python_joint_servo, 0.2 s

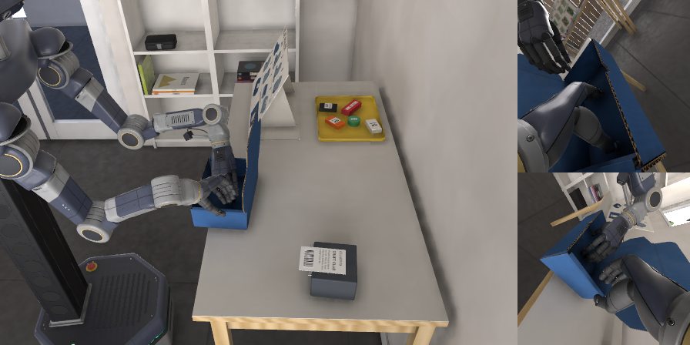R joints -5 27 23 97 35 -94 -94, 546 -181 894, 53 -3 -85, 21 97 10, 31, tips 15 24 124, 21 70 125, 4 70 125, -12 70 121, -27 72 109. L joints -11 42 -4 60 39 -86 -85, 556 -19 815, 22 -6 -98, 15 99 -2, 96, tips 16 12 122, 22 -102 125, 4 -107 125, -13 -107 122, -28 -104 102. Torso joints 548. Base. Camera 600 -1073 1768, 4 76 -65, 99 -10 -5
right.servo_j([-0.090, 0.473, 0.406, 1.693, 0.605, -1.642, -1.643])
right.gripper.move(0.031)
right.move_thumb(0.015, 0.024, 0.124)
right.move_index(0.021, 0.070, 0.125)
right.move_middle(0.004, 0.070, 0.125)
right.move_ring(-0.012, 0.070, 0.121)
right.move_little(-0.027, 0.072, 0.109)
left.servo_j([-0.195, 0.738, -0.065, 1.053, 0.688, -1.503, -1.490])
left.gripper.move(0.096)
left.move_thumb(0.016, 0.012, 0.122)
left.move_index(0.022, -0.102, 0.125)
left.move_middle(0.004, -0.107, 0.125)
left.move_ring(-0.013, -0.107, 0.122)
left.move_little(-0.028, -0.104, 0.102)
torso.move(0.548)
base.move(0.000, 0.000, 0.000)

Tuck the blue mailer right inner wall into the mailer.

right.servo_j([-0.056, 0.562, 0.398, 1.628, 0.574, -1.793, -1.545])
left.servo_j([-0.196, 0.729, -0.068, 1.027, 0.681, -1.488, -1.505])
left.gripper.move(0.086)
left.move_thumb(0.018, 0.008, 0.123)
left.move_index(0.023, -0.090, 0.128)
left.move_little(-0.029, -0.104, 0.102)
